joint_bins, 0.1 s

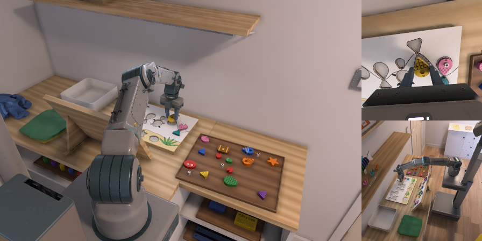R joints -27 75 -26 50 29 60 7, 723 192 64, 0 -1 -100, -4 -100 1, 40. Torso joints 612. Base. Camera -261 -325 861, 73 34 -59, 44 -90 2

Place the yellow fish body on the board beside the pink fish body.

129 131 129 126 128 127 128 1 128 128 128 128
